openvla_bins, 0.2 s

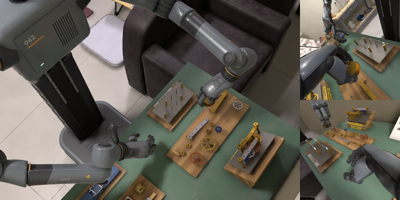R -26 147 1168, 12 -25 96, 96 29 -4, 30, tips 17 23 123, 26 70 125, 6 70 125, -15 71 121. L 228 -9 1168, 4 49 87, 85 -47 23, 41, tips 17 -17 124, 26 -74 125, 6 -75 125, -13 -42 57. Base. Camera 1158, -7 -47 -88

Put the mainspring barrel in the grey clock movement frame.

128 128 128 128 128 128 80 128 128 128 128 128 128 128 128 128 128 128 128 106 116 133 132 150 171 69 128 128 128 128 128 128 128 128 128 128 128 128 128 128 128
